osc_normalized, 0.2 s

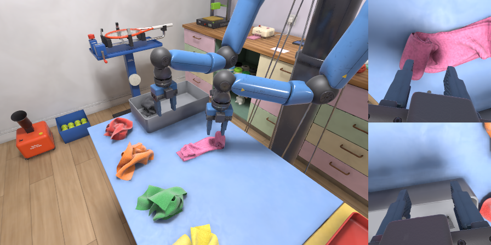R 532 -234 128, 0 0 -100, 100 0 0, 60. L 408 -55 71, 5 -4 -100, 82 -57 6, 47. Base. Camera 850 402 607, -42 -66 -62, -83 56 -3

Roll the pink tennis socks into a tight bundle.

[0.000, 0.000, 0.000, 0.000, 0.000, 0.000, -0.27, -0.040, 0.038, -0.001, -0.101, -0.144, 0.023, -0.06, 0.000, 0.000, 0.000]
